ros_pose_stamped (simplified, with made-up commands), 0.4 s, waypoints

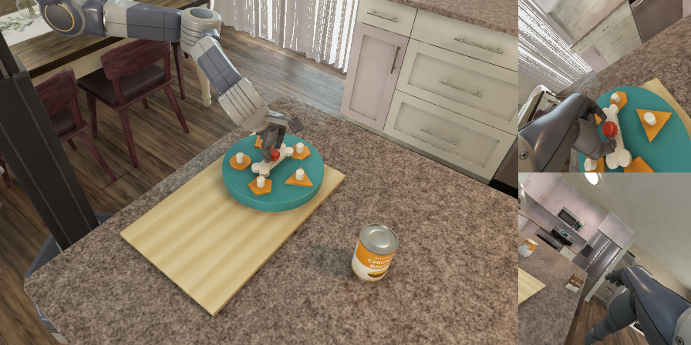R 484 -100 238, 65 17 -74, 72 19 67, 96, tips 15 -12 123, 21 106 124, 4 106 125, -13 107 122, -28 104 102. L 534 452 89, 0 0 -100, 41 -91 0, 24, tips 15 -20 124, 15 -74 126, 6 -44 74, -10 -40 66, -21 -39 60. Base. Camera 1063 -6 720, -55 43 -71, 62 79 0
right_pose: {position: {x: 0.4837, y: -0.1005, z: 0.2383}, orientation: {x: 0.569, y: 0.739, z: 0.285, w: 0.220}}
right_gripper: {position: 0.0960}
right_thumb: {thumb_x: 0.0149, thumb_y: -0.0120, thumb_z: 0.1231}
right_index: {index_x: 0.0211, index_y: 0.1057, index_z: 0.1242}
right_middle: {middle_x: 0.0040, middle_y: 0.1063, middle_z: 0.1253}
right_ring: {ring_x: -0.0125, ring_y: 0.1067, ring_z: 0.1216}
right_little: {little_x: -0.0281, little_y: 0.1044, little_z: 0.1022}
left_pose: {position: {x: 0.5339, y: 0.4515, z: 0.0893}, orientation: {x: 0.978, y: 0.209, z: -0.001, w: 0.001}}
left_gripper: {position: 0.0244}
left_thumb: {thumb_x: 0.0149, thumb_y: -0.0196, thumb_z: 0.1243}
left_index: {index_x: 0.0153, index_y: -0.0741, index_z: 0.1256}
left_middle: {middle_x: 0.0061, middle_y: -0.0438, middle_z: 0.0739}
left_ring: {ring_x: -0.0100, ring_y: -0.0404, ring_z: 0.0658}
left_little: {little_x: -0.0211, little_y: -0.0391, little_z: 0.0595}
base: {forward: 0.0000, left: 0.0000, turn_left: 0.000}

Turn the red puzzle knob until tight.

right_pose: {position: {x: 0.4841, y: -0.1011, z: 0.2384}, orientation: {x: 0.571, y: 0.740, z: 0.283, w: 0.217}}
left_pose: {position: {x: 0.5355, y: 0.4503, z: 0.0893}, orientation: {x: 0.978, y: 0.208, z: -0.001, w: 0.001}}
left_gripper: {position: 0.0245}
left_thumb: {thumb_x: 0.0148, thumb_y: -0.0196, thumb_z: 0.1243}
left_index: {index_x: 0.0153, index_y: -0.0737, index_z: 0.1256}
left_middle: {middle_x: 0.0060, middle_y: -0.0441, middle_z: 0.0736}
left_ring: {ring_x: -0.0101, ring_y: -0.0405, ring_z: 0.0657}
left_little: {little_x: -0.0216, little_y: -0.0390, little_z: 0.0598}
base: {forward: -0.0006, left: -0.0001, turn_left: 0.001}
